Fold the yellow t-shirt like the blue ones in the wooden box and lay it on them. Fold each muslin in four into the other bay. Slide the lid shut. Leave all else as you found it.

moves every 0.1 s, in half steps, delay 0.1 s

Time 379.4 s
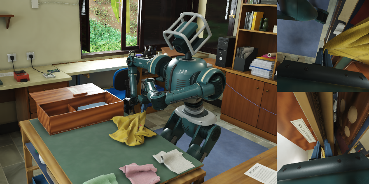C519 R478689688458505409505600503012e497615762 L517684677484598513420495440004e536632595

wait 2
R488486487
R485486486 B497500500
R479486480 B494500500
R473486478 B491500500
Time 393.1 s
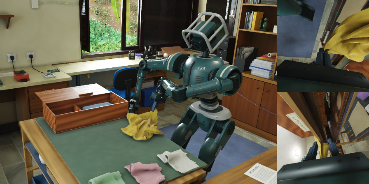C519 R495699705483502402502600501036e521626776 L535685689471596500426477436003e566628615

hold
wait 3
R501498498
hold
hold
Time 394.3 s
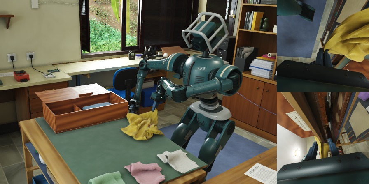C519 R495698704480501402501600501036e521626776 L535685689471596500426477436003e566628615

R505482471497518501500
R505482469499518502500
R503484468499518502500
R500488469499518502497
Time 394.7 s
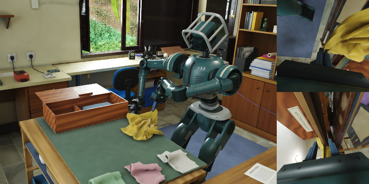C519 R496694697466500406500600500036e522625777 L535685689471596500426477436003e566628615

R498494468499516502500
R496496469500514500500
R492496467500512500500
R489496468500510500496
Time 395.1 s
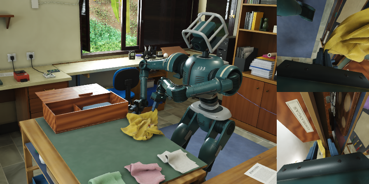C519 R496692690455500411500600500033e521627775 L535685689471596500426477436003e566628615

R487498469500510500500
R488498471500508500500
R489498477500506500500
R490500484
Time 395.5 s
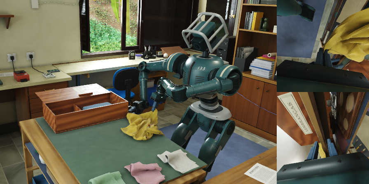C519 R493692683450500414500600500029e519630773 L535685689471596500426477436003e566628615

hold
hold
hold
hold
hold
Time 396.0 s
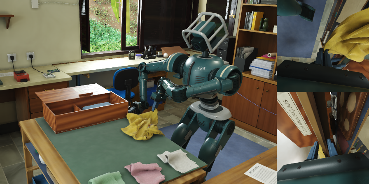C519 R492692682449500414500600500029e519631772 L535685689471596500426477436003e566628615

hold
hold
R502500501500500500489
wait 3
R500498500500500500492
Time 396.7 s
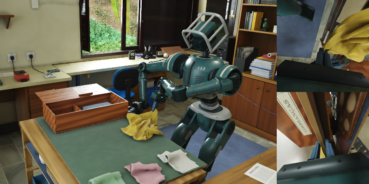C519 R492692682449500414500600500018e519631772 L535685689471596500426477436003e566628615

hold
hold
hold
R500500500499500502494
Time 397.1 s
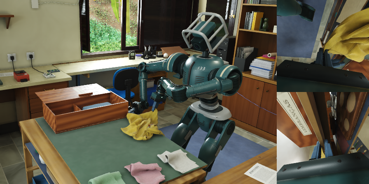C519 R492692682449500414500600500012e519631773 L535685689471596500426477436003e566628615

R500500500499500502494
R500500500499500502494
L504500504
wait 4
R495500497e493500492
R491500495
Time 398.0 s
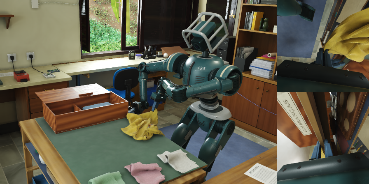C519 R492692682449500414500600500012e519631773 L535686689471596500426477436003e566628615

R488500492
R483500489
R479500487
R476500486
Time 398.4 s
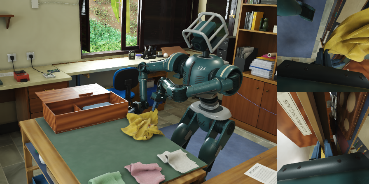C519 R492692682449500414500600500012e518630772 L536685689471596500426477436003e566628615

hold
hold
R471498481
R468498479
R463498475
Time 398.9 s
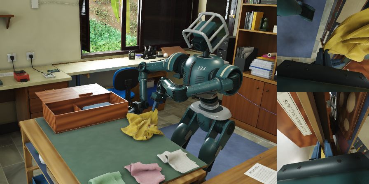C519 R492692682449501414501600500012e518630772 L536685689470596500427477436003e566628615

R463498475
R465498476
R469498478
hold
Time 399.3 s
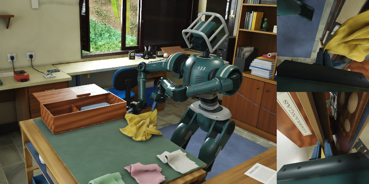C519 R489692680451501413501600500012e517631771 L535685689470595499427476436003e566628615

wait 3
R471498478
R467498477
R463498472
R459498470
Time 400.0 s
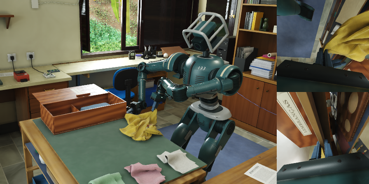C519 R489692680451501413501600500012e517631771 L535685689470595499427476436003e566628615

R461498471
R464498473
R468498475
hold
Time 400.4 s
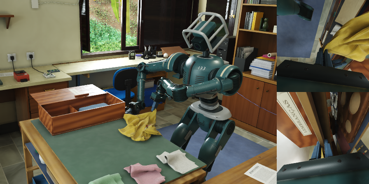C519 R487692678452501412501600500012e517631770 L534685688469595498427475436003e566628615

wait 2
R471498477 L517500515
R473496478 L521500517
R475496478 L524500519
R479496480 L526498520
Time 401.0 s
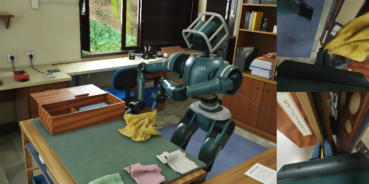C519 R487692678452501412501600500012e517631770 L535686689469595498427475436004e566628616

R480494481 L528498521
R483494480 L528498521
L526498520
hold
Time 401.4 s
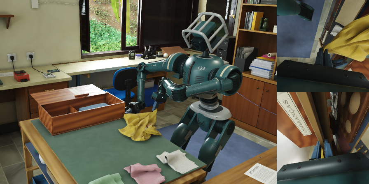C519 R487692678452501412501600500012e517631770 L536685689468595497428474436004e565628616

hold
hold
L528498521
L532498525
L536498527
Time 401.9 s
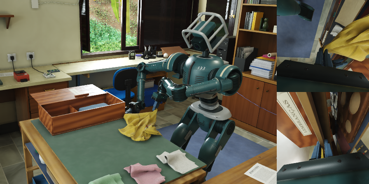C519 R487692678452501412501600500012e517631770 L537685690468595497428474436004e565628617

L537498525e503518508
L535498524
hold
hold
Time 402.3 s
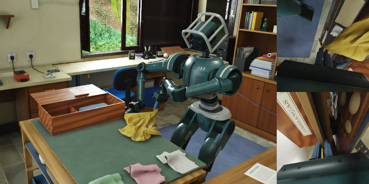C519 R487692678452501412501600500012e517631771 L538685690467594497428473436004e566629617

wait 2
L536498527e504520509
L539498529e508532511
L541496530e510538512
L523496516e509534509
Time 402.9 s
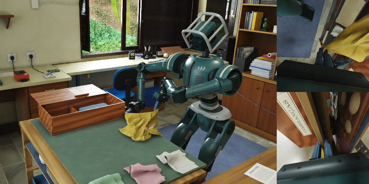C519 R487692678452501412501600500012e517631770 L542685694470596500426477437003e567634619

Le507522504
L499500497
L499500497
hold
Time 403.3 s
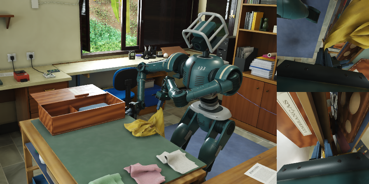C519 R487692678452501412501600500012e517631770 L544685695472596500426478436003e568637619

hold
hold
L496502498
hold
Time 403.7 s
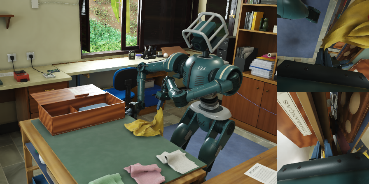C519 R487692678452501412501600500012e517631770 L544685695472596500426478436003e568637619

L496502498
hold
hold
hold
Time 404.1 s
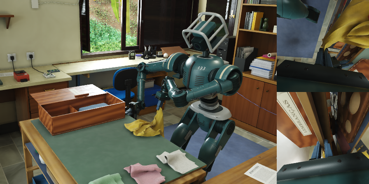C519 R487692678452501412501600500012e517631770 L544685695471596500426478436003e568637619

hold
hold
hold
hold
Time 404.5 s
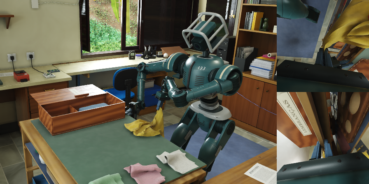C519 R487692678452501412501600500012e517631770 L544685695471596500426478436003e568637619

hold
hold
hold
hold
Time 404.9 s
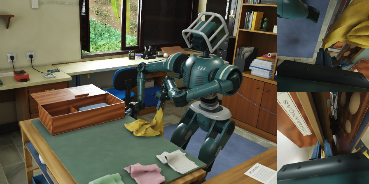C519 R487692678452501412501600500012e517631770 L544685695471596500426478436003e568637619

hold
hold
hold
hold
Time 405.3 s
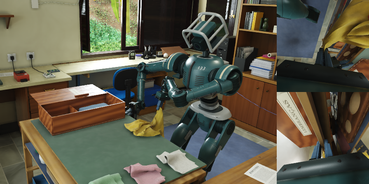C519 R487692678452501412501600500012e517631770 L544685695471596500426478436003e568637619

hold
hold
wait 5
R489494490
R493492496498508504522
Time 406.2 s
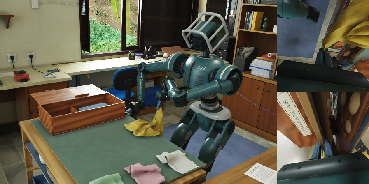C519 R487692678452501412501600500012e517631770 L544685695471596500426478436003e568637619

R495492497
hold
L500500500
hold
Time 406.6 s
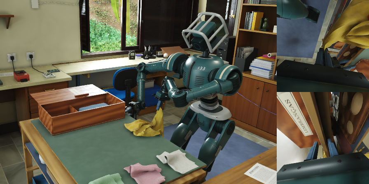C519 R486691678449500414500600500034e517631770 L543685694472596501426478436003e568637619

hold
hold
hold
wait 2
R508502515 L502496496
